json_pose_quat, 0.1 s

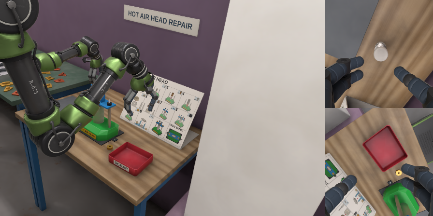R 490 -283 253, 0 0 -100, -91 42 0, 68, tips 0 -43 145, 12 42 147, -12 42 147. L 717 255 144, 0 0 -100, 94 35 0, 46, tips 0 32 145, 12 -31 146, -12 -31 147. Base. Camera -155 -822 706, 73 50 -46, 60 -79 10
{"right": {"position": [0.490, -0.283, 0.253], "rotation": [0.001, 0.540, -0.841, -0.001], "gripper": 0.068, "thumb": [0.000, -0.043, 0.145], "index": [0.012, 0.042, 0.147], "middle": [-0.012, 0.042, 0.147]}, "left": {"position": [0.717, 0.255, 0.144], "rotation": [0.001, -0.568, -0.823, 0.002], "gripper": 0.046, "thumb": [0.000, 0.032, 0.145], "index": [0.012, -0.031, 0.146], "middle": [-0.012, -0.031, 0.147]}, "base": [0.000, 0.000, 0.000]}

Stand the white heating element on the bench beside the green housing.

{"left": {"position": [0.718, 0.257, 0.138]}, "base": [0.000, 0.000, 0.001]}
